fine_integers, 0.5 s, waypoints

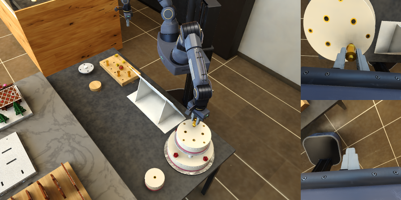R 353 -417 204, 0 0 -100, 0 -100 0, 0. L 167 711 254, 0 0 -100, 42 -91 0, 22. Base. Camera 567 1359 1235, -15 -65 -75, -97 22 0
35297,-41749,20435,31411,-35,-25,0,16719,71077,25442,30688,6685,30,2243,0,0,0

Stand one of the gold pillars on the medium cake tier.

35323,-41766,20402,31397,-18,34,47,16683,70978,23323,30652,6666,19,0,1,13,-2
